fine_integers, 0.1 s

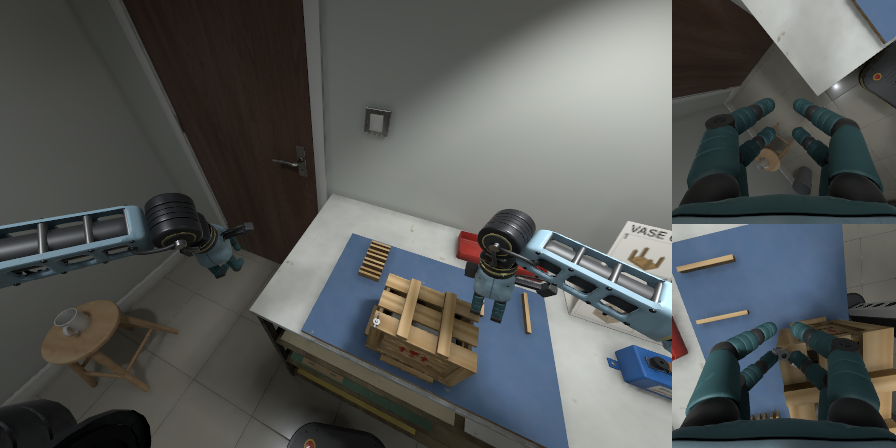R 416 -291 191, -12 -25 -96, -90 44 0, 14, tips 19 -15 131, 19 15 131, -19 15 131, -19 -15 131. L 433 310 243, 37 7 -93, -80 -48 -36, 18, tips 18 17 131, 19 -17 131, -19 -18 131, -19 18 131. Base. Camera 133 12 711, 68 10 -72, 14 -99 0
41642,-29135,19075,15253,-24593,2163,1360,1882,-1506,13120,1857,1475,13103,-1857,1472,13116,-1857,-1454,13109,43288,31008,24350,-24739,14321,-4217,1819,1839,1713,13142,1857,-1725,13126,-1857,-1752,13094,-1857,1752,13108,0,0,0

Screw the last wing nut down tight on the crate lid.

41517,-29018,19132,13596,-25536,1976,1351,1883,-1570,13124,1857,1467,13107,-1857,1045,12969,-1857,-1208,13042,43307,31003,24344,-24744,14322,-4222,1822,1839,1719,13139,1857,-1734,13121,-1857,-1766,13093,-1857,1783,13077,2,-13,-4
